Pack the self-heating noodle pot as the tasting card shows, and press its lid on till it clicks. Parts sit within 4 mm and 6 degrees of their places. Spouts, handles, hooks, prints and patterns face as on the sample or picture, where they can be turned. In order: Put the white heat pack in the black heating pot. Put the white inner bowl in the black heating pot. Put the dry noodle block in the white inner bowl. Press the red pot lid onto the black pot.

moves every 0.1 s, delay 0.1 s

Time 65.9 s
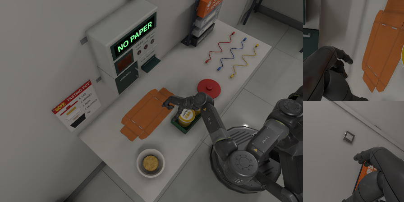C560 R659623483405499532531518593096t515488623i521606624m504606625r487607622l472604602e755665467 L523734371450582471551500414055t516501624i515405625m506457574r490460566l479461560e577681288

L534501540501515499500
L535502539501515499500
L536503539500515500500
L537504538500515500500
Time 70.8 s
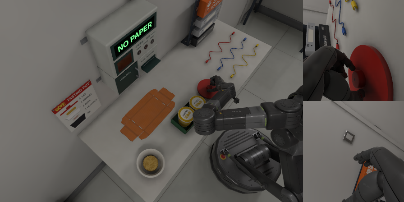C560 R659623484405499532531518593096t515488623i521606624m504606625r487607622l472604602e755665467 L594772433450582528452500412027t515483624i515426625m506457575r490460566l478461560e558706343

Lt500496500i500504500
Lt500496500i500504500
Lt500496500i500504500
Lt500496500i500504500
Li500503499m500500499l501500499
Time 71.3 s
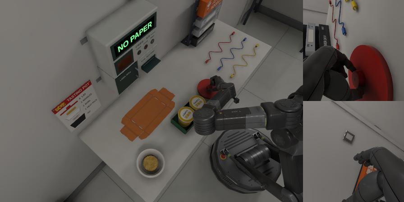C560 R659623484405499532531518593096t515488623i521606624m504606625r487607622l472604602e755665467 L594772433450582528452500412020t515479624i515430625m506457575r490460566l478461560e558706343

Lt501492498i501509498m500500497r500500498l501500498
Lt501486497i502514496r500500497l501500497
Lm500500497
Lt501486497i502514497m500500497r500500497l501500497
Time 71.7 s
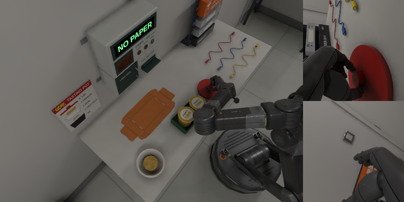C560 R659623484405499532531518593096t515488623i521606624m504606625r487607622l472604602e755665467 L594772433450582528452500412018t515477624i515432625m506456572r490460565l479461558e558706343

Lm500500497r500500497
Lm500500497l501500498
L501497500i501514496m500500497r500500497l500500498
L501488499
L500477499m500500497r500500497l500500498
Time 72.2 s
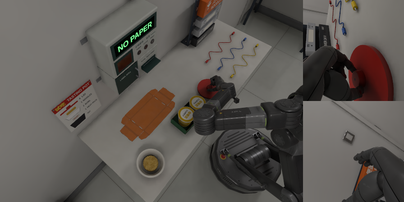C560 R659623484405499532531518593096t515488623i521606624m504606625r487607622l472604602e755665467 L594772433450582528452500412018t515477624i516432625m507456568r490460561l479461555e558706343

L501464500
L500455500m500500497r500499498l500499498
L498458499
L492467498
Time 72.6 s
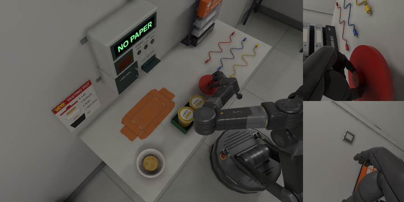C560 R659623484405499532531518593096t515488623i521606624m504606625r487607622l472604602e755665467 L594758433450582528452500412018t515477624i515432625m507456565r490460558l479461553e557700341

L479472495500497500500m500499499r499499499l500499499
L466475490500494500500
L459478484500491500500
L457480480500488500500t500485497r500499499l500499499
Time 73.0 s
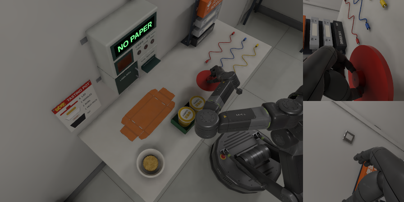C560 R659623484405499532531518593096t515488623i521606624m504606625r487607622l472604602e755665467 L585746431449582526455500411018t515477624i515432625m507456563r490459557l478459551e557694333

L457482476501487500500
L458484472500486500500
L459486470500487500500
L460488468500487500500
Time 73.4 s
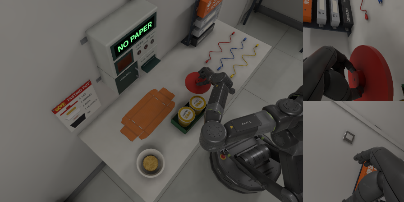C560 R659623484405499532531518593096t515488623i521606624m504606625r487607622l472604602e755665467 L566738421445582516473500404018t515477624i515432625m507455563r490458556l478458551e560688317

L461490466500487500500
L462492464499487500500e515496468
L463493463499487501500
L464494462500487501500
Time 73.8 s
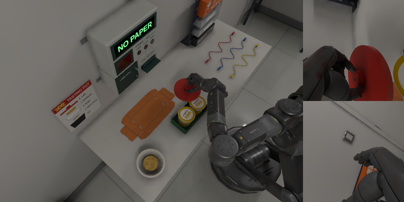C560 R659623484405499532531518593096t515488623i521606624m504606625r487607622l472604602e755665467 L548734406443582505492500400018t515477624i515432625m507455563r490458556l478458550e566685302

L465496461500488500500
L466497460500488500500
L467498459500488501500
L468499459499487501500e517498480
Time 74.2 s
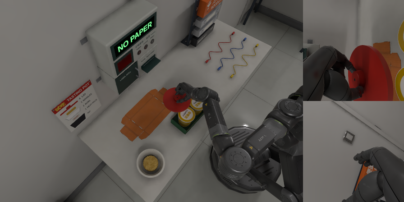C560 R659623483405499532531518593096t515488623i521606624m504606625r487607622l472604602e755665467 L533733388443582495510501401018t515477624i515432625m507455563r490458556l478458550e574683291

L469500458499487500500e516499483
L470501457500487500500e516498484
L471502456500488501500e516497485
L472503455500488500500e514497488
